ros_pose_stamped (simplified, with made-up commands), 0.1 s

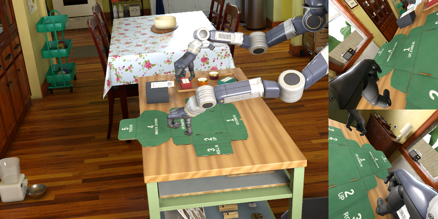R 693 -193 121, 5 5 -100, 80 60 7, 29, tips 15 16 111, 16 76 111, 6 44 72, -10 40 64, -21 39 58. L 746 205 61, 14 -11 -98, -74 64 -17, 33, tips 16 -14 109, 16 -80 110, 6 -43 74, -10 -40 66, -22 -40 60. Base. Camera 778 1797 866, 1 -91 -40, -100 2 -7
right_pose: {position: {x: 0.6928, y: -0.1927, z: 0.1213}, orientation: {x: 0.447, y: 0.894, z: 0.034, w: 0.013}}
right_gripper: {position: 0.0289}
right_thumb: {thumb_x: 0.0154, thumb_y: 0.0162, thumb_z: 0.1114}
right_index: {index_x: 0.0158, index_y: 0.0764, index_z: 0.1111}
right_middle: {middle_x: 0.0062, middle_y: 0.0436, middle_z: 0.0725}
right_ring: {ring_x: -0.0097, ring_y: 0.0400, ring_z: 0.0643}
right_little: {little_x: -0.0210, little_y: 0.0392, little_z: 0.0581}
left_pose: {position: {x: 0.7458, y: 0.2051, z: 0.0611}, orientation: {x: -0.414, y: 0.906, z: -0.077, w: 0.040}}
left_gripper: {position: 0.0334}
left_thumb: {thumb_x: 0.0157, thumb_y: -0.0135, thumb_z: 0.1094}
left_index: {index_x: 0.0156, index_y: -0.0804, index_z: 0.1103}
left_middle: {middle_x: 0.0062, middle_y: -0.0435, middle_z: 0.0742}
left_ring: {ring_x: -0.0099, ring_y: -0.0404, ring_z: 0.0664}
left_little: {little_x: -0.0217, little_y: -0.0396, little_z: 0.0598}
base: {forward: 0.0000, left: 0.0000, turn_left: 0.000}

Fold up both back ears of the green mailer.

right_pose: {position: {x: 0.7269, y: -0.1850, z: 0.1144}, orientation: {x: 0.419, y: 0.906, z: 0.049, w: 0.022}}
right_gripper: {position: 0.0306}
right_thumb: {thumb_x: 0.0154, thumb_y: 0.0132, thumb_z: 0.1094}
right_index: {index_x: 0.0158, index_y: 0.0804, index_z: 0.1101}
right_middle: {middle_x: 0.0062, middle_y: 0.0436, middle_z: 0.0745}
right_ring: {ring_x: -0.0097, ring_y: 0.0400, ring_z: 0.0663}
right_little: {little_x: -0.0210, little_y: 0.0392, little_z: 0.0600}
left_pose: {position: {x: 0.7453, y: 0.2032, z: 0.0518}, orientation: {x: -0.414, y: 0.906, z: -0.077, w: 0.040}}
left_gripper: {position: 0.0339}
left_thumb: {thumb_x: 0.0157, thumb_y: -0.0131, thumb_z: 0.1093}
left_index: {index_x: 0.0156, index_y: -0.0806, index_z: 0.1102}
left_middle: {middle_x: 0.0062, middle_y: -0.0435, middle_z: 0.0749}
left_ring: {ring_x: -0.0097, ring_y: -0.0404, ring_z: 0.0668}
left_little: {little_x: -0.0215, little_y: -0.0396, little_z: 0.0599}
base: {forward: 0.0000, left: 0.0002, turn_left: 0.000}
